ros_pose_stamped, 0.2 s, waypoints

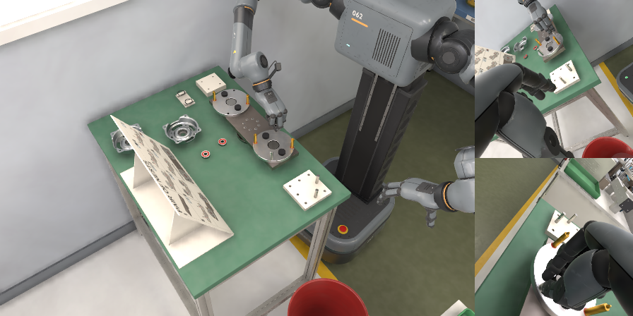R 375 -140 92, 2 7 -100, 21 97 7, 0, tips 17 37 123, 24 51 124, 6 55 124, -14 42 56. L 449 380 242, 0 0 -100, 0 100 0, 96, tips 17 13 122, 29 -106 123, 6 -107 125, -18 -107 121. Base. Camera 1109 502 1124, -41 -47 -78, -74 68 -3
right_pose: {position: {x: 0.3747, y: -0.1399, z: 0.0918}, orientation: {x: 0.107, y: 0.994, z: 0.034, w: 0.005}}
right_gripper: {position: 0.0000}
right_thumb: {thumb_x: 0.0170, thumb_y: 0.0366, thumb_z: 0.1231}
right_index: {index_x: 0.0238, index_y: 0.0510, index_z: 0.1240}
right_middle: {middle_x: 0.0056, middle_y: 0.0547, middle_z: 0.1245}
right_ring: {ring_x: -0.0135, ring_y: 0.0423, ring_z: 0.0565}
left_pose: {position: {x: 0.4488, y: 0.3802, z: 0.2419}, orientation: {x: 0.002, y: -1.000, z: 0.000, w: 0.000}}
left_gripper: {position: 0.0960}
left_thumb: {thumb_x: 0.0169, thumb_y: 0.0127, thumb_z: 0.1220}
left_index: {index_x: 0.0291, index_y: -0.1060, index_z: 0.1235}
left_middle: {middle_x: 0.0056, middle_y: -0.1069, middle_z: 0.1246}
left_ring: {ring_x: -0.0180, ring_y: -0.1070, ring_z: 0.1210}
base: {forward: 0.0000, left: 0.0000, turn_left: 0.000}

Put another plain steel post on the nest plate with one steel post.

right_pose: {position: {x: 0.3748, y: -0.1399, z: 0.0919}, orientation: {x: 0.107, y: 0.994, z: 0.034, w: 0.005}}
right_thumb: {thumb_x: 0.0170, thumb_y: 0.0356, thumb_z: 0.1231}
right_index: {index_x: 0.0238, index_y: 0.0520, index_z: 0.1239}
right_middle: {middle_x: 0.0056, middle_y: 0.0556, middle_z: 0.1245}
right_ring: {ring_x: -0.0135, ring_y: 0.0413, ring_z: 0.0565}
